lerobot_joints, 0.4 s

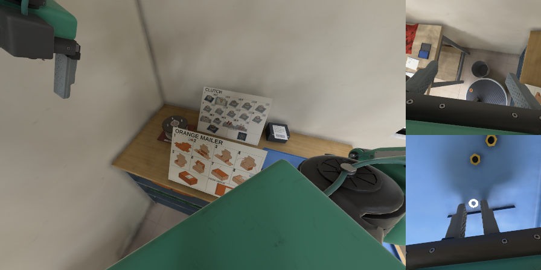R joints 68 119 -127 92 -74 34 -81, 46 -759 30, 0 0 -100, 66 -75 0, 23. L joints 151 15 -106 106 133 -115 -66, 378 99 618, 10 59 -80, 64 -66 -40, 110. Torso joints 806. Base. Head -30 49. Camera 119 -42 715, 57 -33 -75, -50 -87 0
{"right_j1.pos": 67.5, "right_j2.pos": 119.3, "right_j3.pos": -127.3, "right_j4.pos": 92.0, "right_j5.pos": -73.7, "right_j6.pos": 33.8, "right_j7.pos": -81.1, "right_grip.pos": 21, "left_j1.pos": 150.9, "left_j2.pos": 15.4, "left_j3.pos": -105.8, "left_j4.pos": 106.3, "left_j5.pos": 133.2, "left_j6.pos": -115.0, "left_j7.pos": -66.5, "left_grip.pos": 100, "t1.pos": 806.2, "forward.pos": 0.0, "left.pos": 0.0, "turn_left.pos": 0.0, "pan.pos": -29.8, "tilt.pos": 48.7}

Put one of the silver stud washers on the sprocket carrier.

{"right_j1.pos": 68.8, "right_j2.pos": 117.4, "right_j3.pos": -130.1, "right_j4.pos": 90.5, "right_j5.pos": -72.8, "right_j6.pos": 32.1, "right_j7.pos": -81.4, "right_grip.pos": 21, "left_j1.pos": 150.9, "left_j2.pos": 15.5, "left_j3.pos": -105.8, "left_j4.pos": 106.3, "left_j5.pos": 133.2, "left_j6.pos": -115.0, "left_j7.pos": -66.5, "left_grip.pos": 100, "t1.pos": 806.4, "forward.pos": 0.0, "left.pos": 0.0, "turn_left.pos": 0.0, "pan.pos": -29.7, "tilt.pos": 48.8}
